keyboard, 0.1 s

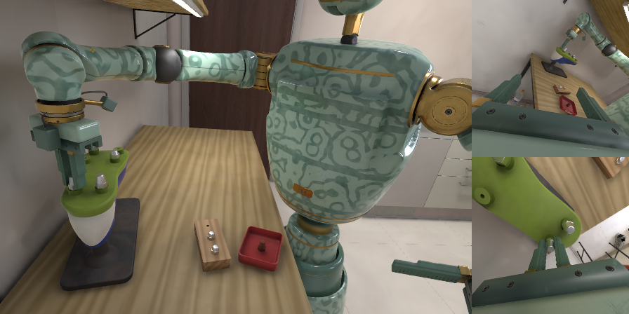R -282 275 449, -1 100 0, 94 1 -35, 17. L 236 296 223, -94 15 32, 24 -40 88, 110. Base. Camera 497, 3 41 91, 100 -8 0

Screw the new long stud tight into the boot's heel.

R> x6
